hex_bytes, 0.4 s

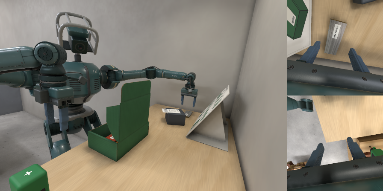R -262 193 385, -3 100 2, 89 3 -46, 60. L 353 266 961, 8 99 15, -86 -1 50, 74. Base. Camera 360, 1 22 97, 100 -6 0

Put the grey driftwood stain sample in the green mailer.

80080080080080080074885E7F8B7680680683A543800800800
